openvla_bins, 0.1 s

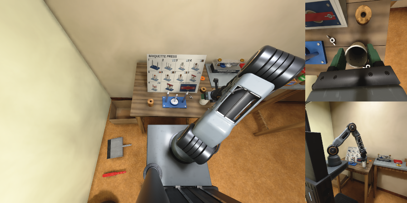R 407 -39 803, -4 3 100, 99 -9 4, 57. Base. Head 0 62. Camera 1593, 0 -47 -88

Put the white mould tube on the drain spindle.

124 122 116 128 128 128 127 128 128 128 128 128
